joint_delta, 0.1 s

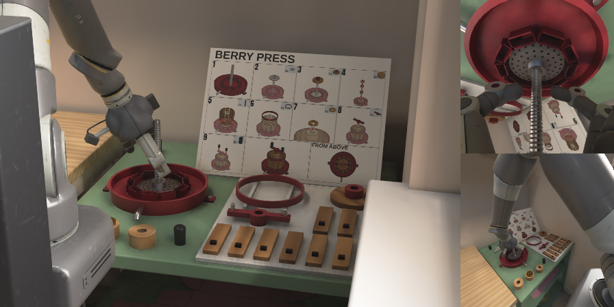R joints -25 33 -16 112 -42 33 -3, 628 -2 66, 27 -36 -89, 82 57 2, 39, tips 0 -33 158, 30 126 155, 0 29 160, -30 126 155. Torso joints 694. Base. Camera -818 -510 683, 91 22 -36, 24 -97 1

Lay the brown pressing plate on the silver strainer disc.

R511442514490504572433510t500495502i500500500m500505501r500500500 B500500500
